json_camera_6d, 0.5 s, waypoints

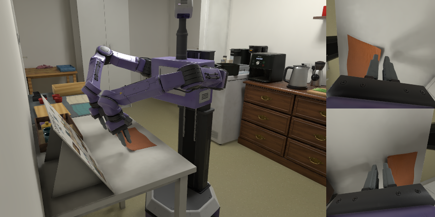R -293 89 1196, 25 85 46, 79 -45 42, 16. L -165 147 1018, 25 86 45, -79 45 -42, 16. Base. Camera 503, 1 -95 -31
{"right": {"position": [-0.293, 0.089, 1.196], "rotation": [-0.565, -0.256, 0.784, 0.787, -0.454, 0.419], "gripper": 0.016}, "left": {"position": [-0.165, 0.147, 1.018], "rotation": [0.566, 0.250, -0.786, -0.786, 0.451, -0.422], "gripper": 0.016}, "base": [0.000, 0.000, 0.000]}

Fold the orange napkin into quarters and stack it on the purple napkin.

{"right": {"position": [-0.284, 0.091, 1.152], "rotation": [-0.934, -0.084, 0.346, 0.349, -0.405, 0.845], "gripper": 0.050}, "left": {"position": [-0.110, 0.104, 1.086], "rotation": [0.934, 0.185, -0.306, -0.356, 0.399, -0.845], "gripper": 0.050}, "base": [0.000, 0.000, 0.000]}
